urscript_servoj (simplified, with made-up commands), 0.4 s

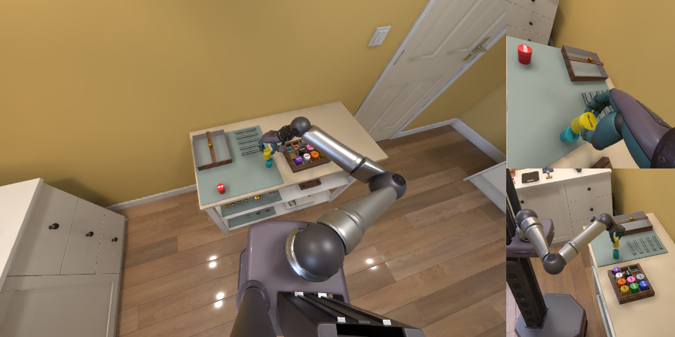R joints 53 99 95 107 -90 61 -11, 517 106 140, 0 0 -100, 46 89 0, 26, tips 15 26 124, 24 68 125, 4 67 125, -10 41 57, -22 41 51. Torso joints 742. Base. Camera 10 156 812, 51 2 -86, 4 -100 0
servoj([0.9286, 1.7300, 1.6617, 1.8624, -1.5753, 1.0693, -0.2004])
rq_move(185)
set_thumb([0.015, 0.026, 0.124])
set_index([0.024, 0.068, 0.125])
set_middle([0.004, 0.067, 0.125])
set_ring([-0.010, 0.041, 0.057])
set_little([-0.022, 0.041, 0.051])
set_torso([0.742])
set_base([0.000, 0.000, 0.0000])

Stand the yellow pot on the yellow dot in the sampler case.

servoj([1.0450, 1.7577, 1.7207, 1.6348, -1.4021, 1.1867, -0.5853])
rq_move(224)
set_thumb([0.019, 0.066, 0.106])
set_index([0.021, 0.046, 0.117])
set_middle([0.005, 0.047, 0.116])
set_ring([-0.011, 0.042, 0.056])
set_little([-0.021, 0.041, 0.051])
